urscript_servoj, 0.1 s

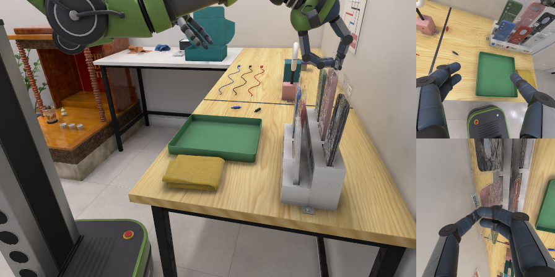R joints -11 34 72 -27 -47 -147, 806 -138 1063, 41 -4 -91, -89 22 -41, 0, tips 0 -14 147, 12 -4 134, -12 -4 136. L joints 15 -6 123 65 -96 69, 521 170 1072, 64 -30 -71, -24 -95 19, 88, tips 0 53 145, 12 -52 147, -12 -52 147. Torso joints 730. Base. Camera 568 -723 1203, -4 88 -47, 100 2 -4
servoj([-0.1856, 0.5902, 1.2597, -0.4749, -0.8182, -2.5711]) # right
rq_move(255) # right
set_thumb([0.000, -0.014, 0.147]) # right
set_index([0.012, -0.004, 0.134]) # right
set_middle([-0.012, -0.004, 0.136]) # right
servoj([0.2600, -0.0963, 2.1420, 1.1305, -1.6669, 1.1970]) # left
rq_move(78) # left
set_thumb([0.000, 0.053, 0.145]) # left
set_index([0.012, -0.052, 0.147]) # left
set_middle([-0.012, -0.052, 0.147]) # left
set_torso([0.730])
set_base([0.000, 0.000, 0.0000])

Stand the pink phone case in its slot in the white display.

servoj([-0.1857, 0.5837, 1.2412, -0.4859, -0.7956, -2.5554]) # right
set_thumb([0.000, 0.007, 0.138]) # right
set_index([0.012, -0.017, 0.125]) # right
set_middle([-0.012, -0.016, 0.127]) # right
rq_move(76) # left
set_base([0.000, 0.000, 0.0001])
